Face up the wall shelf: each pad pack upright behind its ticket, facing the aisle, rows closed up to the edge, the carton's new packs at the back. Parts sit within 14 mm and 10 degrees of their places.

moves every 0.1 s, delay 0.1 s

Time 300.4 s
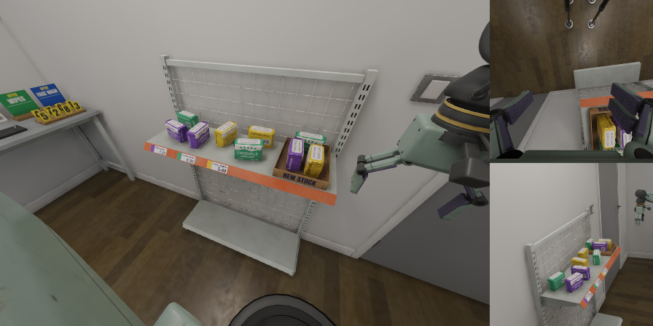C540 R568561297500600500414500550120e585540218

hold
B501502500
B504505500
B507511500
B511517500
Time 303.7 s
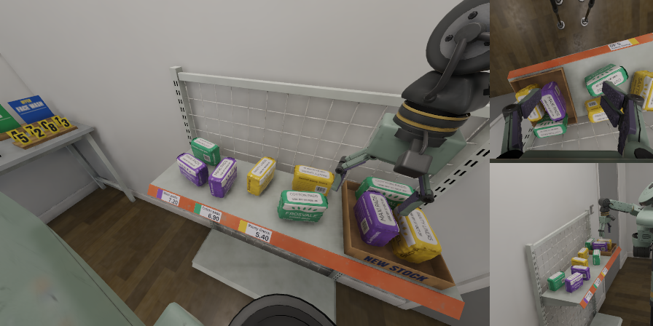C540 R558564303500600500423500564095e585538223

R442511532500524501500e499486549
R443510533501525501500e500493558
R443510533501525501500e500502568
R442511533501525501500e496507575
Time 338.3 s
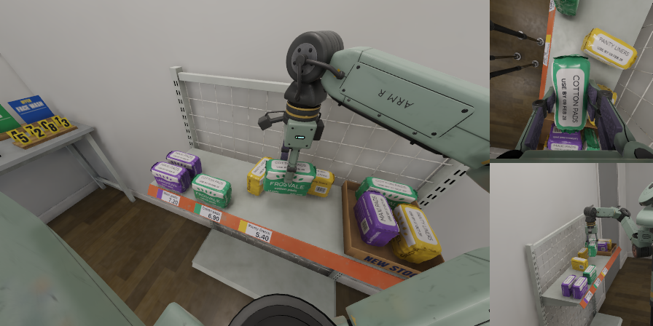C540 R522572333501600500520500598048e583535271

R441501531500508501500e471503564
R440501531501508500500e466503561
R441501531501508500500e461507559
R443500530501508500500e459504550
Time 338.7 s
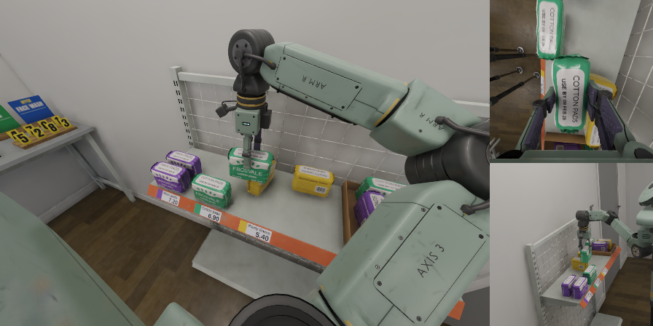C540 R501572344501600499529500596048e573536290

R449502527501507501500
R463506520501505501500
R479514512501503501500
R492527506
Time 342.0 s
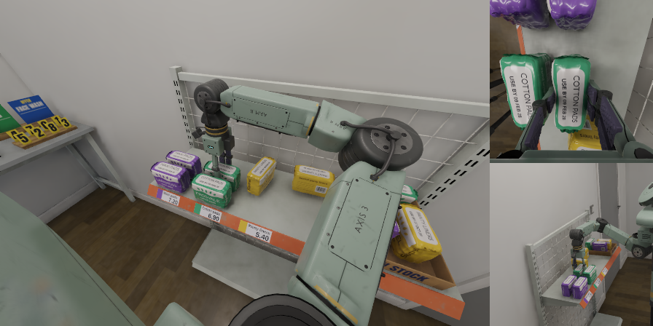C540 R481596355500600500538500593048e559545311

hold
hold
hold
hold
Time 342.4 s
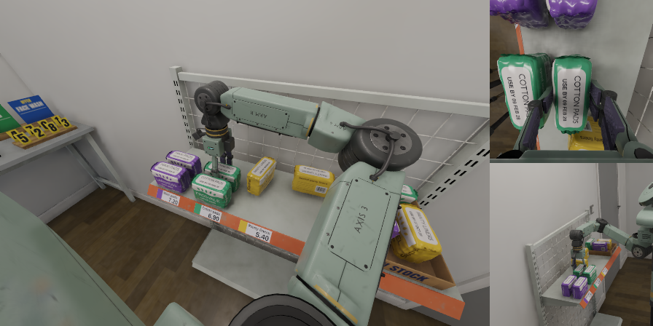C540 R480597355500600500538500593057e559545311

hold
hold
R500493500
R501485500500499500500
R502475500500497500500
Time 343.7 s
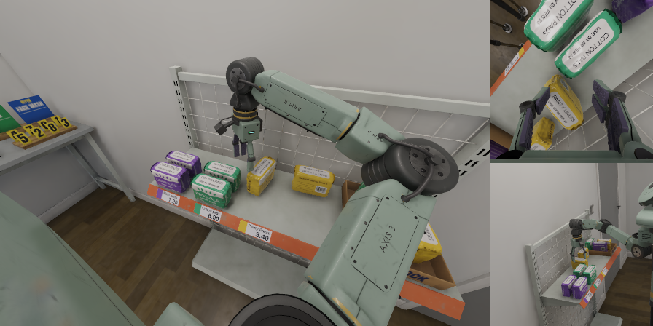C540 R505584355500600500445500583073e573550301

R532500500500463500500e515498481
R520501500500475500500e508495487
R510500500500487499500e503493491
R503500500e500495496
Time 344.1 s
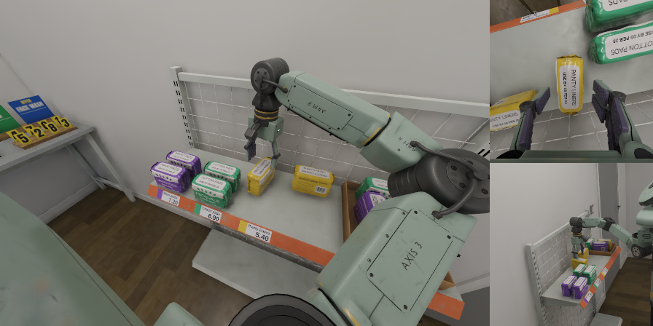C540 R515584355500600500417500556073e577549295

Re499497499
R500500500500500500500
hold
R500501500
R500506501500501500500
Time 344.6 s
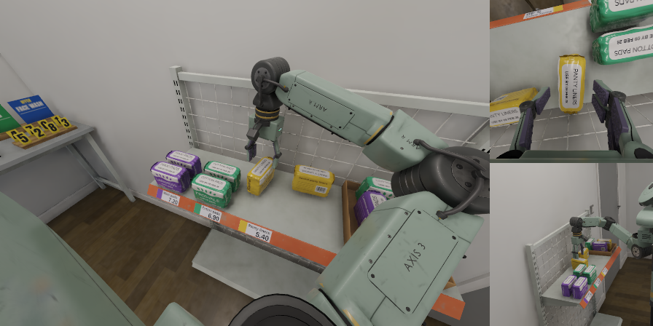C540 R515584355500600500417500555073e577548294

R500513501
R500519500500501500500
R500522500
R501521500
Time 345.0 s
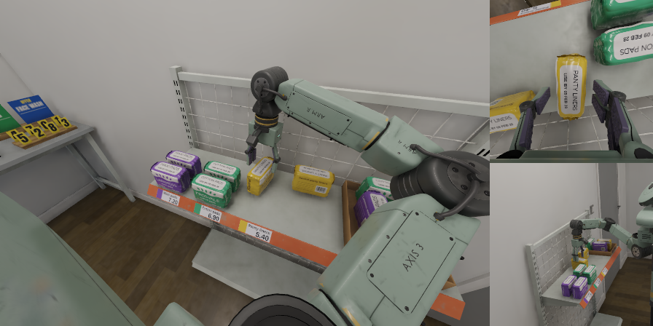C540 R515592355500600500417500556073e579551295

R500515500
R500509500
R500505500
hold
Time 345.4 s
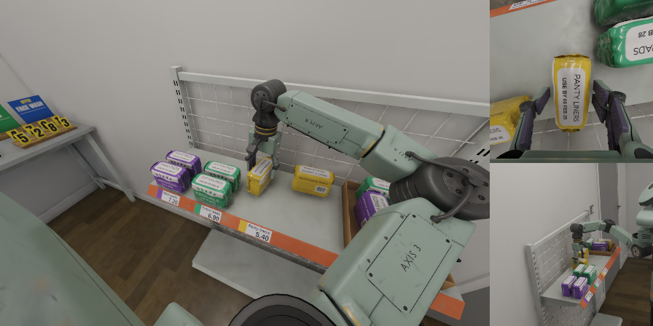C540 R515596355500600500417500556073e580554295

hold
R500499500500501500474
R500500500
R500500500500500500500
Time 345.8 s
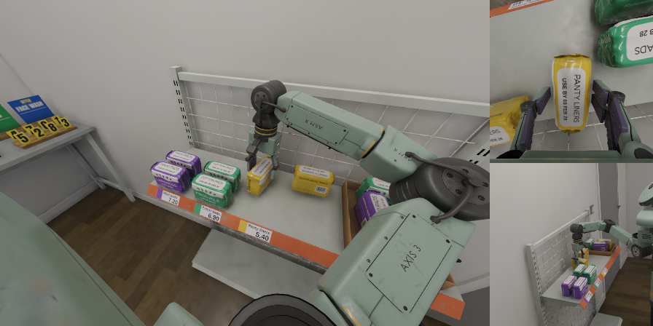C540 R515596355500600500418500557065e580554294

hold
hold
hold
hold
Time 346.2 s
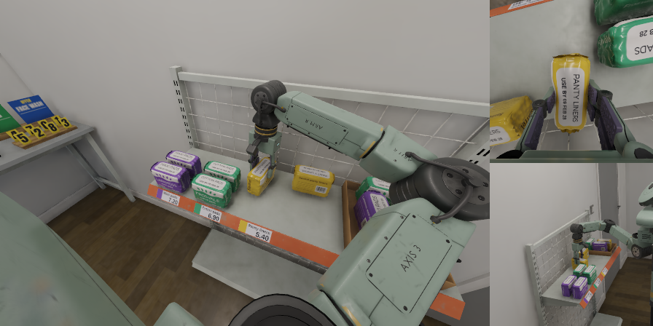C540 R515596355500600500418500557048e580554295

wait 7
R500493498500502500500
R499485495500506500500
R499478486500516500500
R498477476500528500500
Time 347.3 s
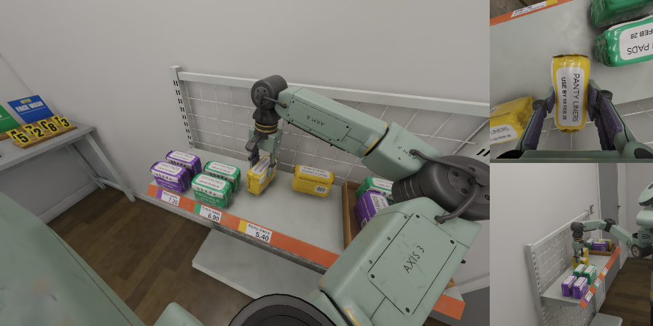C540 R515591352500600500424500565048e580550292

R497483466500540500500
R496493459499548500500e508481470
R496499456499552500500e510488470
R496501457499552501500e511497475
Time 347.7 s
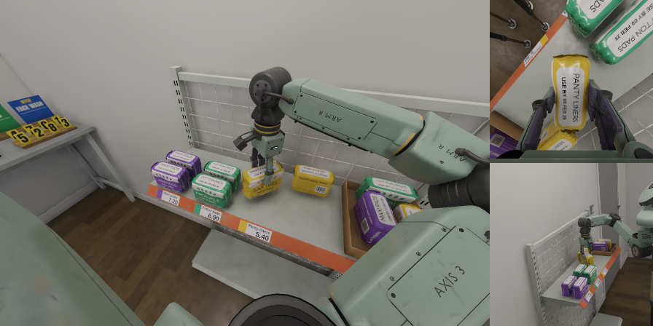C540 R513587336501600500480500598048e583542280

R497500462500546501500e509499478
R497500467499539501500e508504485
R498500479499525500500e505504492
R499501489499513500500
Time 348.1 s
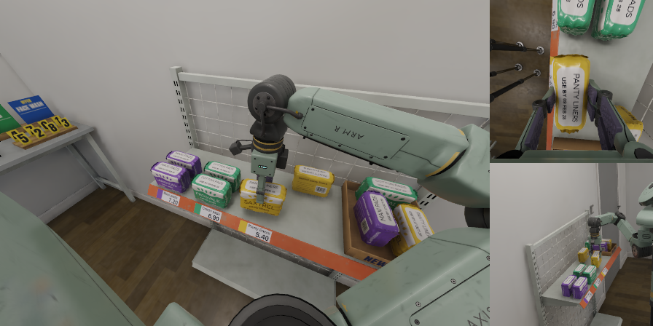C540 R512587323500600501534499594048e586543273

R500500496499505500500
R500500499
hold
hold
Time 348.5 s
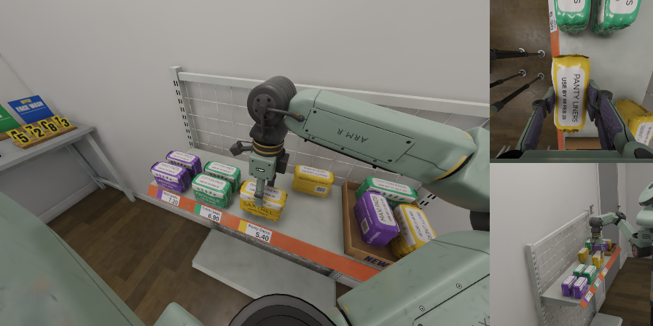C540 R512587322500600500538500592048e586542273

hold
hold
hold
hold
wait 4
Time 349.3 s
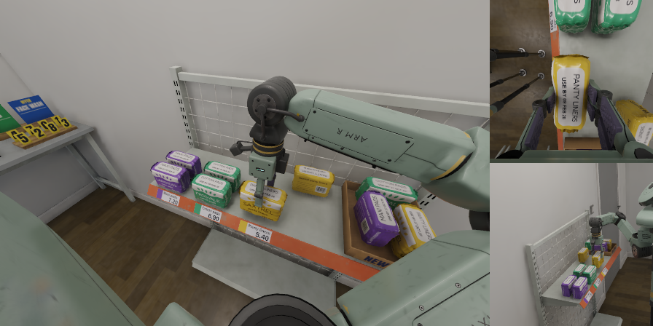C540 R512587322500600500538500592048e586542273

hold
hold
hold
R500505500
R500511500
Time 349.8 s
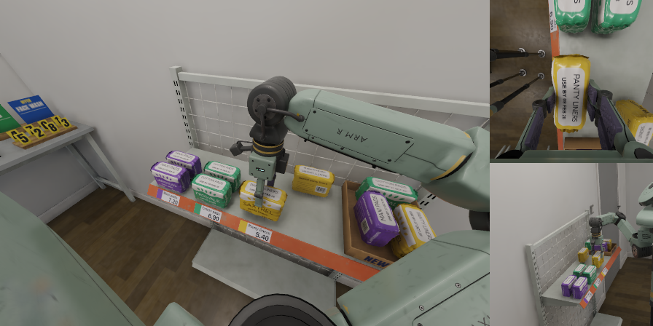C540 R512588322500600500538500592048e586543273

R500516500500499500500
R500517500
R500515500
R500511500
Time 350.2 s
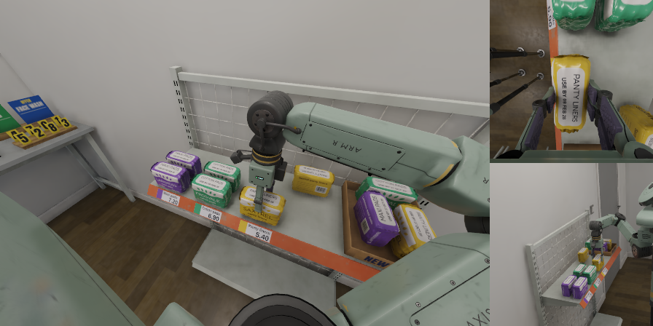C540 R512594322500600500537500593048e587545273

R500507500
R500504500500500500509
hold
R500500500
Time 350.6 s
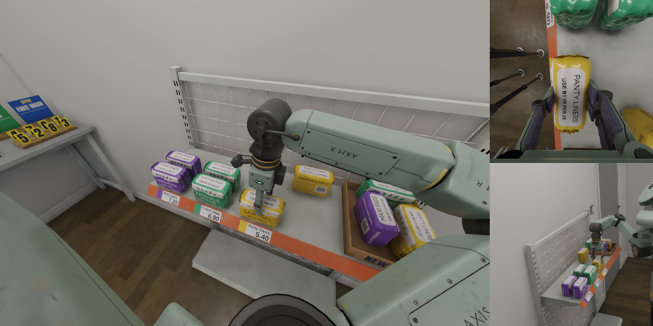C540 R512597322500600500537500593055e587546274

hold
hold
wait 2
R500492500
R501483500
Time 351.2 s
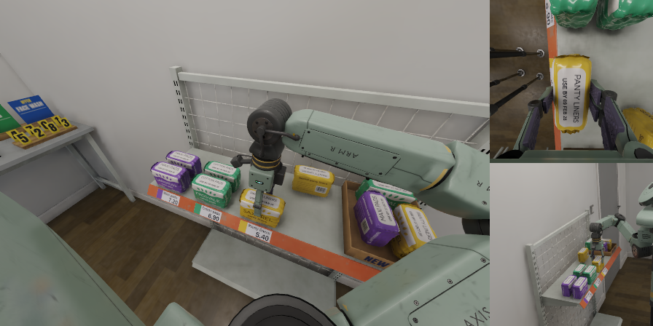C540 R512596322500600500537500593057e587546274

R504473502
R510470506500500500516
R523478514500499500500
R536491521
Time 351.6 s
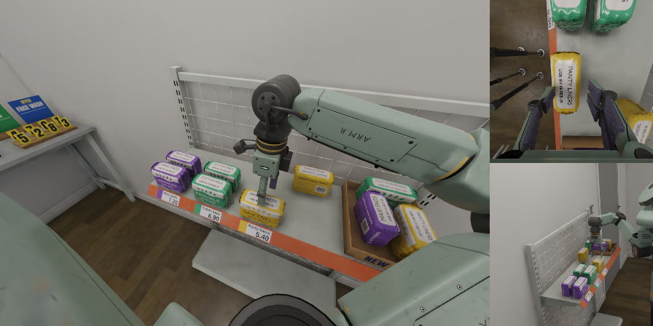C540 R517585325500600500537500593062e587544272

R549499528500499500500
R554500531500498500500
R558501533
R557501534e501498493
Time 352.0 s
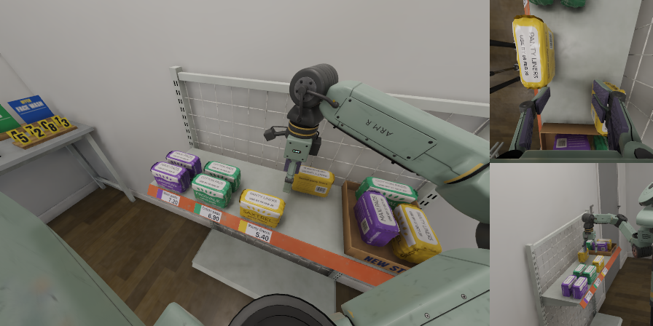C540 R538584337499600499535501594073e591551269

R552501531501499499500e499492493
R544499525
R529500516501499499500
R514501509500499499500
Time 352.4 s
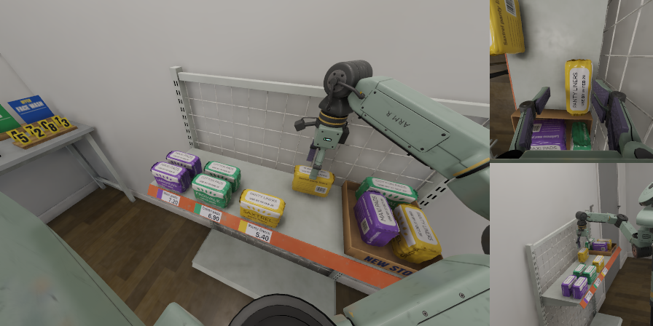C540 R556584347499600500534501594073e591550268

R505500504
hold
hold
hold
R500507500
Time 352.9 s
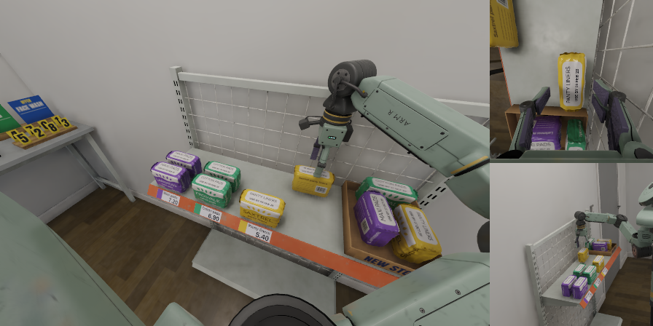C540 R558584348500600500533500594073e590550268

R500514500
R500520500
R500522500500501500500
R500520500
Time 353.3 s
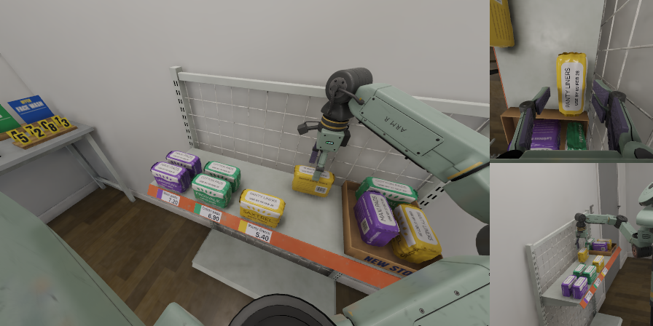C540 R558591348500600500533500594073e592553268

R500515500
R500510500
hold
R500501501
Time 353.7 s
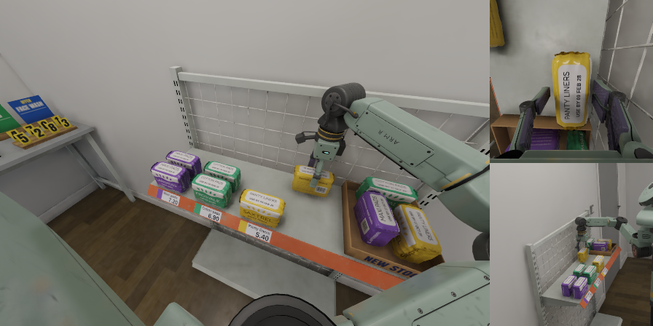C540 R558596348500600500534500594073e593555268

R500500500500500500474
R500501500
hold
hold
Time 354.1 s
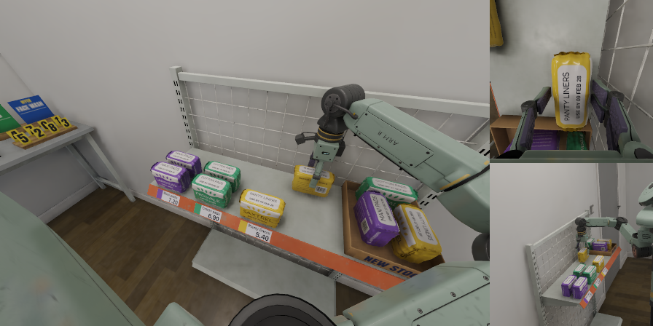C540 R558597348500600500534500594067e593555268

hold
hold
hold
hold
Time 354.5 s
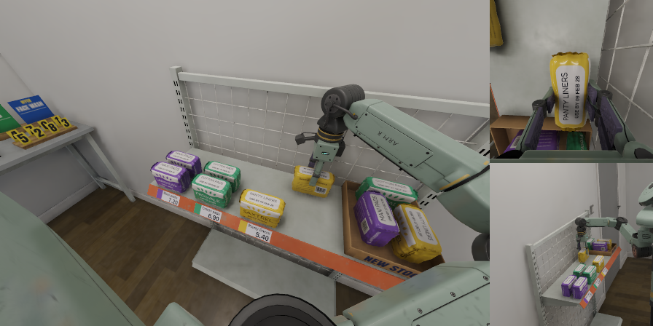C540 R558597349500600500534500594048e593555268

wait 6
R500499500
R498493500500503500500
R496483499500508500500
R491465498500520500500
R486451496500533500500
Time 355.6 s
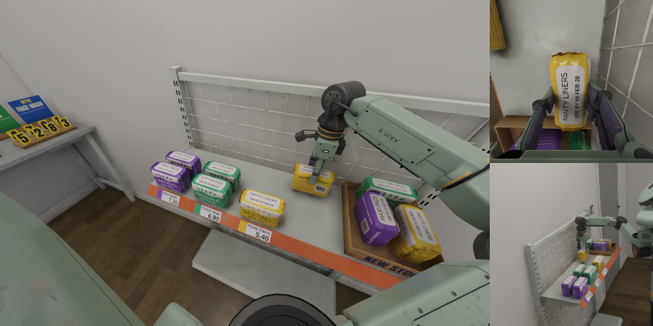C540 R557592348500600500542500591048e591550268

R481450495500544500500
R479459494500550500500e483466499
R477475494500554500500e489480501
R477490494500554500500e495493504
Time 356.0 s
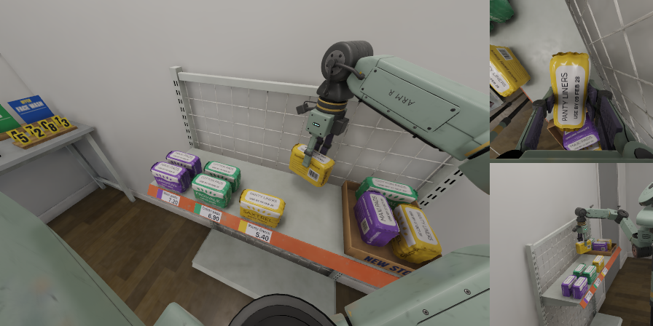C540 R549573346500600500588500547048e585537267

R478499495500555500500e499501506
R478500495500554501500e499502507
R477500494500554501500e498500506
R477500494500554501500e497497505
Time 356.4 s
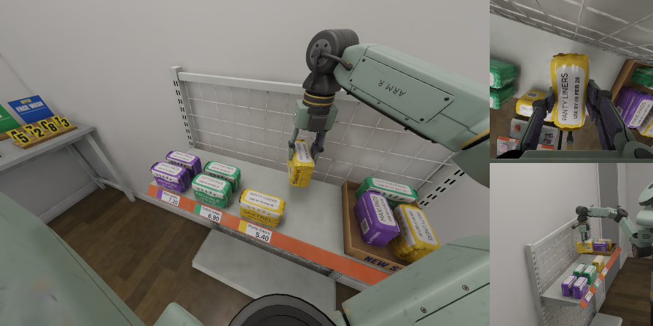C540 R539572344500600500596500471048e584536270

R477500494500554500500e497499507
R478500494499554500500e498503510
R477500494499555501500e497502510
R478500495500555501500e496497507
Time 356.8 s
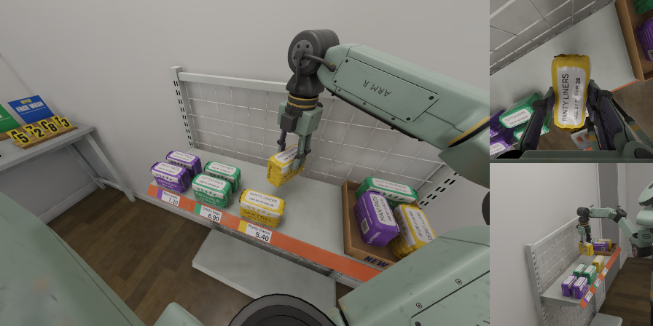C540 R530572341500600500547500412048e582536273

R478499495500553500500e495495506
R480501495500548500500e492490502
R485506496500537500500e495494501
R491514497500525500500e502505504
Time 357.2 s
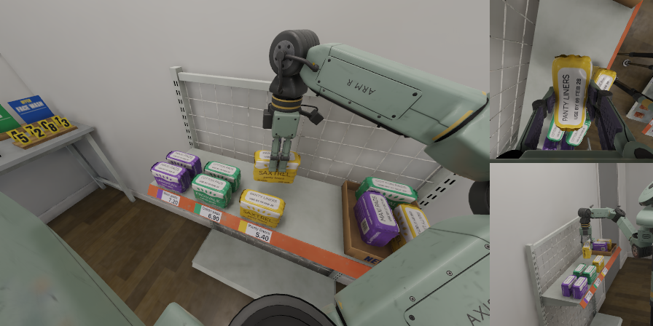C540 R521572339500600500477500403048e580533274

R495527498500513501500e507514505
R498536500e509516503
R500530500e506512501
R500518500500500500500e504507501
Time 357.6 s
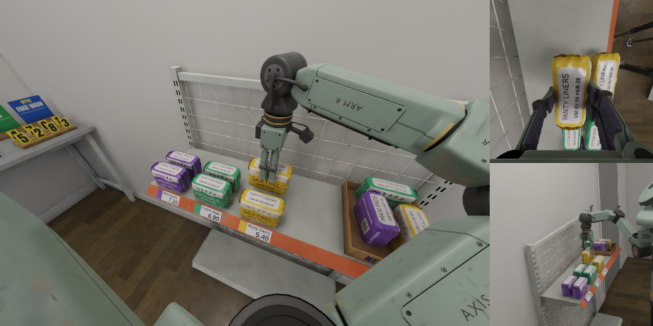C540 R519584339500600500462500408048e583539276

R500508500
R500502500
hold
hold
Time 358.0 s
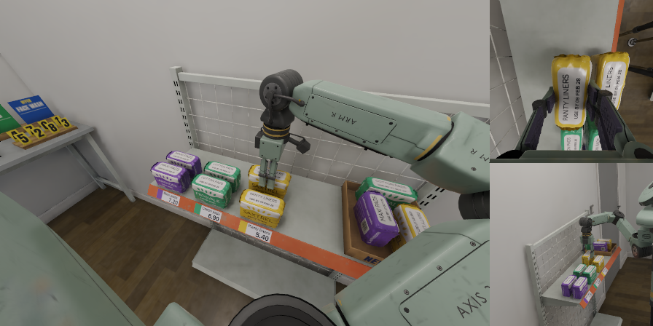C540 R519587339500600500461500408048e583540276

hold
hold
hold
hold
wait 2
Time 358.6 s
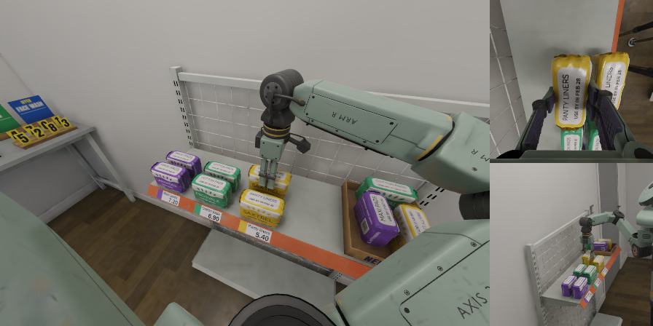C540 R519587339500600500462500408048e583540276

hold
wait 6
R500505500500499500500
R500511500
R500516500500499500500
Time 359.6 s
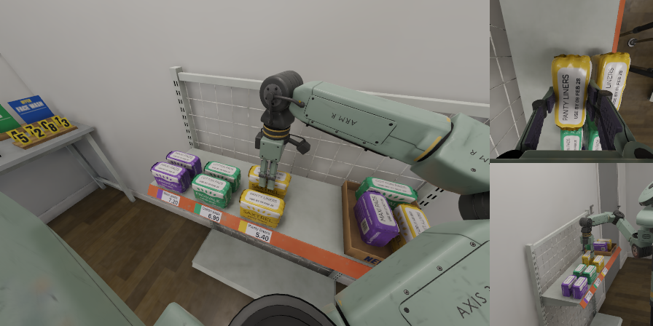C540 R519590339500600500462500407048e584540276

R501517500500499500500
R500515500
R500512500
R500507500
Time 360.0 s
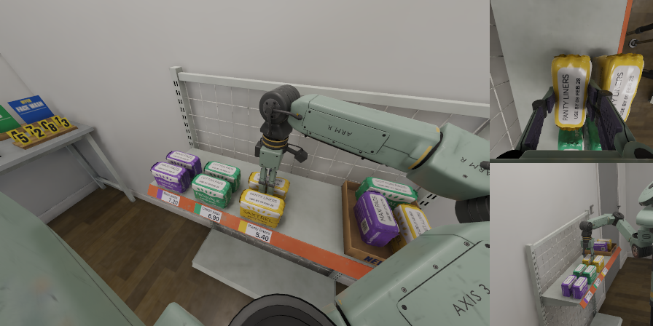C540 R519596339500600500463500407048e584543277

R500504500500500500509
hold
R500500500
hold
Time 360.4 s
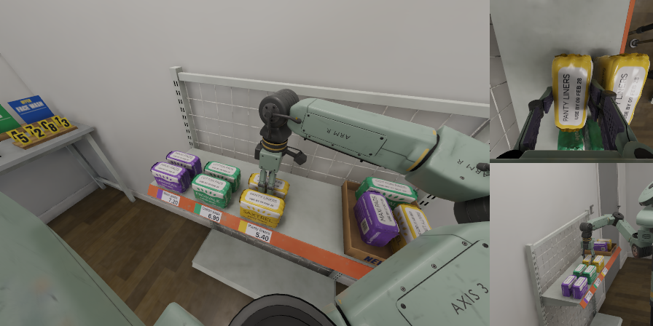C540 R519597339500600500463500407057e585543277

hold
hold
R500493500
R501485499500499500500
R507473497500496500500e500496494
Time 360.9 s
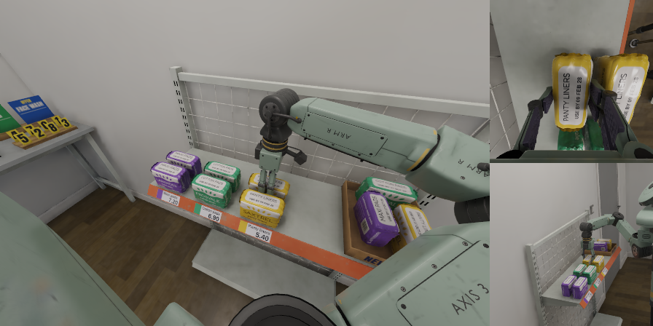C540 R519595339500600500463500407057e584542276

R516466493500492500504e504499488
R530474487500484500500
R544487482500477500500
R554497478500473500500e521525461
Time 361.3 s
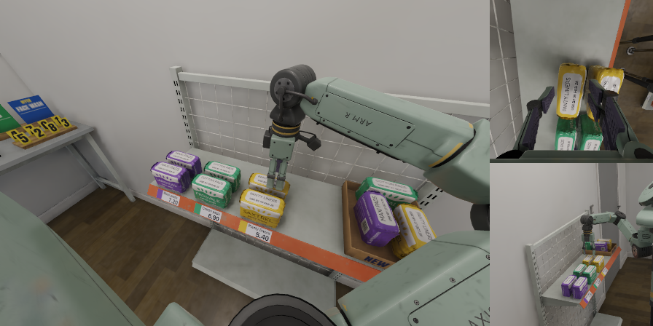C540 R528584335500600500480500402061e589545268

R558500476500470500500e517517451
R560500474500468499500e510507444
R560500474499468499500e504500444
R560501475499469499500e499498447
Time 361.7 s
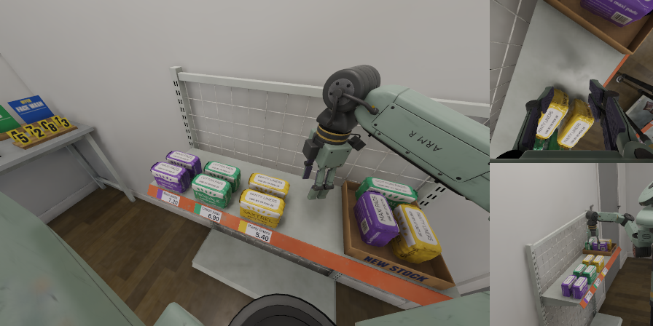C540 R549583326499600501517501401061e594550252

R559501475500469499500e496497451
R560500474500468499500e493496454
R559499475500469499500e493499462
R559500476500469499500e492498468
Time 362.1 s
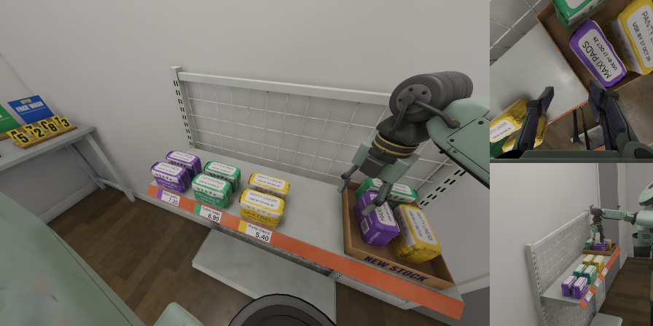C540 R577583314499600500563501422061e592549227

R559501476500469499500e494501474
R551500478500473499500e493497480
R541500483500478499500e495498487
R526500489500485499500
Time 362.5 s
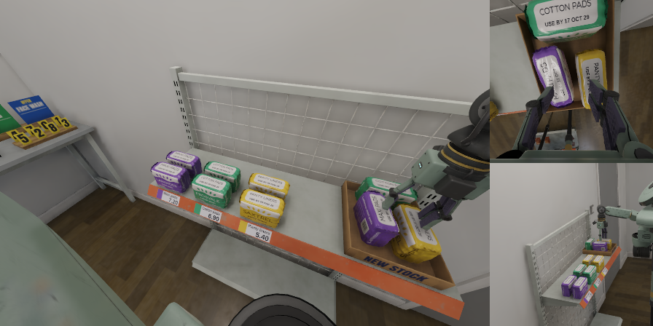C540 R599583304499600500589501454061e589549218

R514500495500492499500
R505500499
R501500500
hold
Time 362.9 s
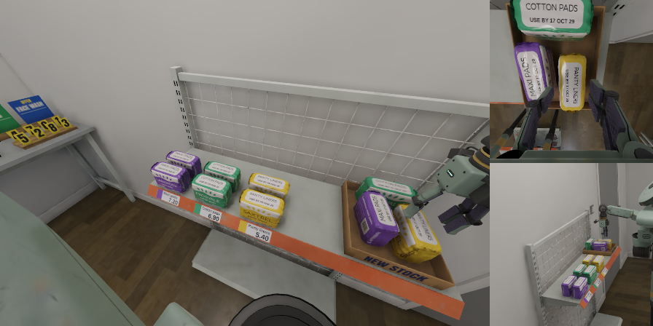C540 R605583302500600501593500463061e589550217

hold
R500507500
R501514500
R501520500
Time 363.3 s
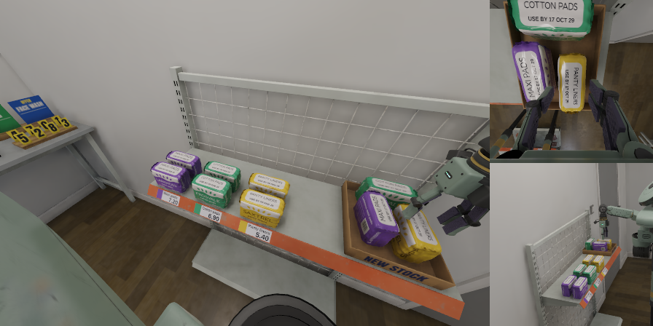C540 R605585302500600500593500463061e589551217

R501522501
R500520500
R501516500
R500509500
